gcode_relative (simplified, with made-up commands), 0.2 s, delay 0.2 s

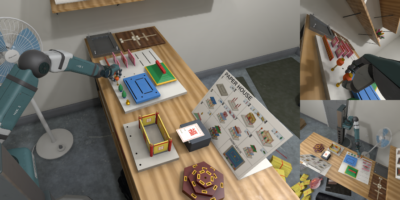R 487 -597 79, 14 -21 -97, 55 -80 25, 20, tips 15 29 124, 24 64 125, 6 64 126. Base. Camera -499 -314 928, 62 -32 -72, -45 -89 1

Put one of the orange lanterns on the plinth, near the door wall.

G91 G1 X-0.6 Y0.3 Z15.4 A0.0 B0.0 C0.0 S4.7
